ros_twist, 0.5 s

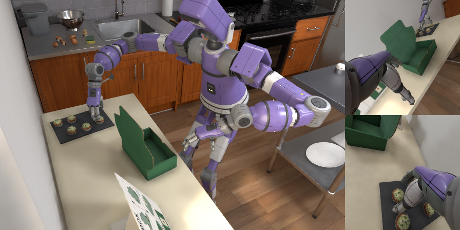R 483 -379 918, -14 -6 -99, 79 59 -15, 76, tips 15 1 124, 23 92 126, 6 92 125, -10 41 66. L 417 202 1016, 11 -13 -99, -66 73 -17, 96, tips 15 12 123, 21 -104 125, 4 -106 126, -13 -106 122. Base. Camera 1111 615 1772, -62 -50 -60, -66 75 5

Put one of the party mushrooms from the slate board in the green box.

right_twist: {linear: {x: 0.010, y: -0.009, z: -0.080}, angular: {x: 0.00, y: 0.00, z: 0.00}}
right_gripper: {position: 0.043}
right_thumb: {thumb_x: 0.001, thumb_y: 0.035, thumb_z: 0.001}
right_index: {index_x: -0.002, index_y: -0.036, index_z: 0.000}
right_middle: {middle_x: 0.000, middle_y: -0.040, middle_z: 0.000}
right_ring: {ring_x: 0.000, ring_y: 0.000, ring_z: 0.000}
left_twist: {linear: {x: 0.000, y: 0.000, z: 0.000}, angular: {x: 0.00, y: 0.00, z: 0.00}}
left_gripper: {position: 0.096}
left_thumb: {thumb_x: 0.000, thumb_y: 0.000, thumb_z: 0.000}
left_index: {index_x: 0.000, index_y: 0.000, index_z: 0.000}
left_middle: {middle_x: 0.000, middle_y: 0.000, middle_z: 0.000}
left_ring: {ring_x: 0.000, ring_y: 0.000, ring_z: 0.000}
cmd_vel: {linear: {x: 0.000, y: 0.000}, angular: {z: 0.000}}
